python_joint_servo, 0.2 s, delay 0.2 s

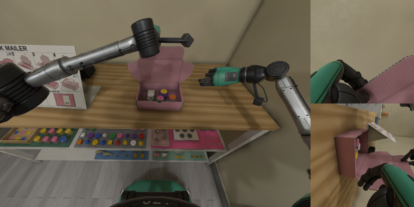R joints 26 48 -3 102 94 -67 -106, 561 -258 125, 76 18 -62, -20 98 4, 42, tips 15 18 124, 23 75 125, 6 75 126, -10 40 66, -21 39 60. L joints 90 27 -75 108 17 -83 74, 603 3 261, 58 -1 -81, -81 2 -58, 0, tips 15 -41 124, 25 -52 126, 4 -53 126, -10 -42 56, -22 -41 51. Torso joints 241. Base. Head 0 41. Camera 139 0 440, 66 0 -75, 0 -100 0
right.servo_j([0.461, 0.836, -0.052, 1.787, 1.636, -1.177, -1.841])
right.gripper.move(0.042)
right.move_thumb(0.015, 0.018, 0.124)
right.move_index(0.023, 0.075, 0.125)
right.move_middle(0.006, 0.075, 0.126)
right.move_ring(-0.010, 0.040, 0.066)
right.move_little(-0.021, 0.039, 0.060)
left.servo_j([1.578, 0.476, -1.302, 1.885, 0.304, -1.457, 1.284])
left.gripper.move(0.000)
left.move_thumb(0.015, -0.041, 0.124)
left.move_index(0.025, -0.052, 0.126)
left.move_middle(0.004, -0.053, 0.126)
left.move_ring(-0.010, -0.042, 0.056)
left.move_little(-0.022, -0.041, 0.051)
torso.move(0.241)
base.move(0.000, 0.000, 0.000)
head.move(0.001, 0.719)

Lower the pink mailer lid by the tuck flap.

right.servo_j([0.462, 0.836, -0.053, 1.786, 1.636, -1.177, -1.842])
right.move_middle(0.006, 0.075, 0.125)
right.move_ring(-0.010, 0.040, 0.065)
right.move_little(-0.021, 0.039, 0.059)
left.servo_j([1.430, 0.526, -1.605, 1.973, -0.604, -1.475, 1.668])
left.move_thumb(0.018, -0.066, 0.112)
left.move_index(0.020, -0.036, 0.119)
left.move_middle(0.004, -0.037, 0.116)
left.move_ring(-0.010, -0.043, 0.055)
left.move_little(-0.022, -0.042, 0.051)
head.move(-0.002, 0.719)
